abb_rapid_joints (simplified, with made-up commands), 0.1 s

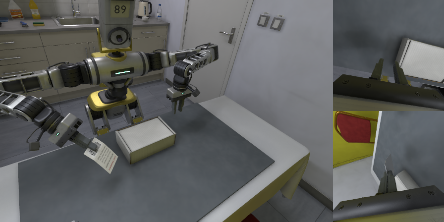R joints 99 87 -90 122 -69 48 -110, 436 -247 944, 51 60 -62, -40 -47 -79, 0. L joints 115 49 -100 121 108 -89 73, 356 166 907, 0 0 -100, 2 -100 0, 28. Torso joints 276. Base. Camera 890 -298 1412, -64 48 -59, 55 83 8
T_ROB_R: MoveAbsJ [99.0,87.2,-90.2,121.8,-69.4,47.5,-109.8], v10, fine, tool0;
T_ROB_R: g_MoveTo 0.1;
T_ROB_L: MoveAbsJ [114.6,48.5,-100.2,121.3,107.9,-88.9,72.6], v10, fine, tool0;
T_ROB_L: g_MoveTo 28.5;
Set_torso [276.2];
Set_base [0.0,0.0,0.0];

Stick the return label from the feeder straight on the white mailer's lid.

T_ROB_R: MoveAbsJ [106.5,82.3,-97.9,123.4,-58.0,49.7,-123.1], v400, fine, tool0;
T_ROB_L: MoveAbsJ [115.2,48.5,-100.4,121.2,108.4,-88.9,72.4], v30, fine, tool0;
Set_torso [273.4];
Set_base [-0.1,0.0,0.0];
